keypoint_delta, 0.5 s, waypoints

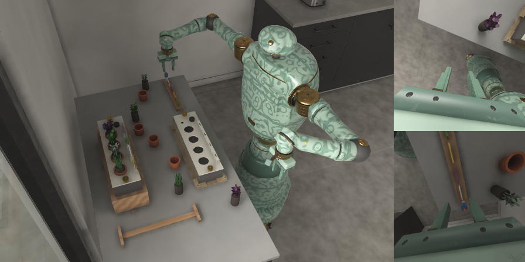R -167 1291 1743, 0 100 0, -94 0 -33, 44. L 339 1196 903, 1 100 0, -46 0 89, 38. Base. Camera 1438, 0 72 69, 100 0 0

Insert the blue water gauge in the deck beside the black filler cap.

R475525562505500503496501500
